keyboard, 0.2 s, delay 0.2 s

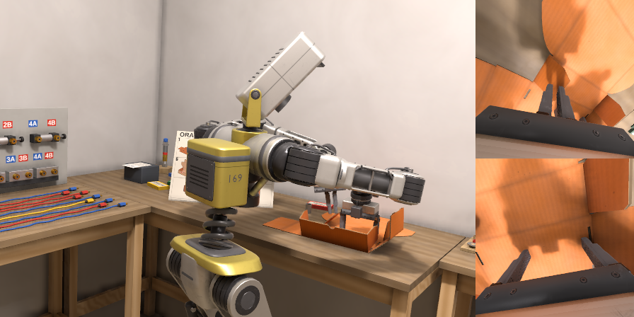R 442 522 1661, 6 99 9, 83 0 -55, 100. L 376 474 1793, 21 98 -5, 95 -21 -21, 10. Base. Camera 538, 1 17 99, 100 -7 0

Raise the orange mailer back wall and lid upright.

L> a9 r6 w7 q19 z46
